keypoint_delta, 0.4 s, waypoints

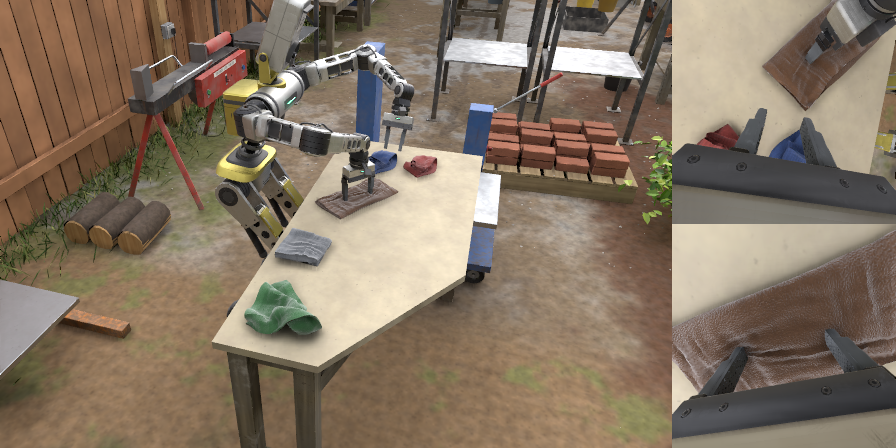R 91 1024 1713, 0 100 0, -85 0 -53, 100. L 226 904 1866, -17 91 -39, -95 -5 29, 44. Base. Camera 1803, 1 56 83, 100 -1 0

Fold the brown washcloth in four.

R517503496518500444482500554 L500500500
